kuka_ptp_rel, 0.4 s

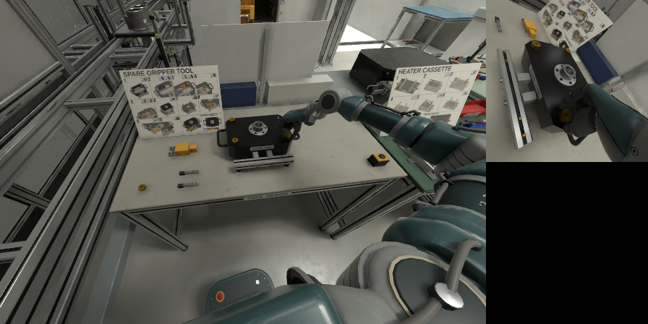R joints 77 76 -84 93 99 -48 -19, 553 -350 954, 0 2 -100, 86 51 1, 11, tips 0 29 125, 29 64 126, 7 45 70, -10 42 62, -22 40 56. Torso joints 707. Base. Head -17 52. Camera 125 -27 1421, 59 -18 -79, -29 -96 0

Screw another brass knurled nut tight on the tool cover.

GRIP(0.0)
SET_thumb({thumb_x 11.6, thumb_y 13.4, thumb_z -2.1})
SET_index({index_x -9.1, index_y -14.4, index_z -3.8})
